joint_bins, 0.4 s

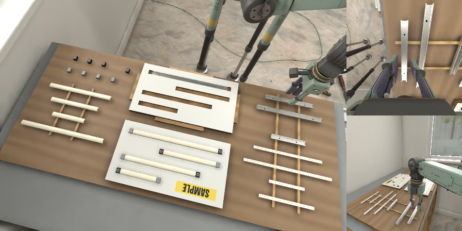R joints -110 98 74 132 73 96 61, 476 230 71, 0 0 -100, 100 8 0, 30. Torso joints 590. Base. Camera 947 -102 737, -36 -9 -93, -30 95 3

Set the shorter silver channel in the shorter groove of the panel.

126 122 139 129 140 123 131 64 128 128 128 128
